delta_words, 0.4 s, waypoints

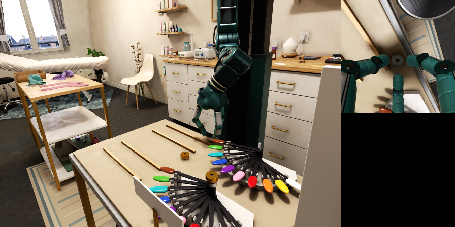R 119 329 667, 0 100 0, 95 0 -30, 32, tips 0 -25 152, 21 12 152, -21 12 153. Base. Camera 377, -2 35 93, 100 6 0

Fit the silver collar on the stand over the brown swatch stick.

R left 1 down 16 cw 5 close 1t500500500i500500500m501500500 B500500500
